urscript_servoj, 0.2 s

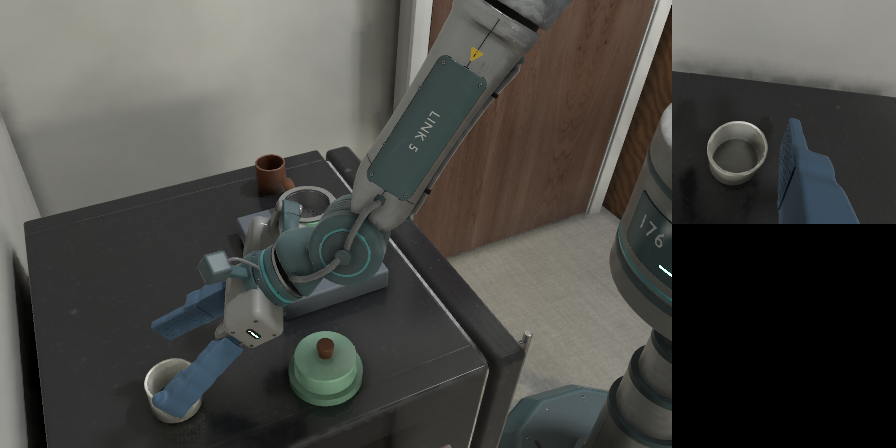R joints -4 61 87 -143 28 -28, 838 -16 87, 80 -23 -55, -21 -97 9, 90. Torso joints 287. Base. Camera 792 487 635, -23 -74 -64, -96 29 0
servoj([-0.0665, 1.0686, 1.5145, -2.5012, 0.4858, -0.4952])
rq_move(1)
set_torso([0.287])
set_base([0.000, 0.000, 0.0000])

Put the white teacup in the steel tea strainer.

servoj([-0.0667, 1.0792, 1.5068, -2.5031, 0.4877, -0.4928])
